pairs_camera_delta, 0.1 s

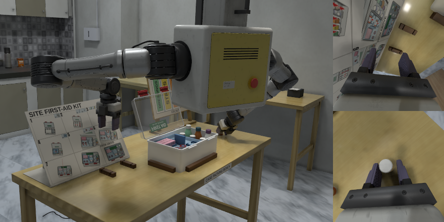R 318 119 1988, -29 53 80, 93 -5 37, 39. L -246 63 1479, -4 97 23, 89 13 -43, 57. Base. Camera 588, 3 -97 -23

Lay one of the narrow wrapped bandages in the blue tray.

R: position x=+0 y=+0 z=+0 grip=-39 | L: position x=+0 y=+0 z=+0 | base forward=+0 left=+0 turn_left=+0.0
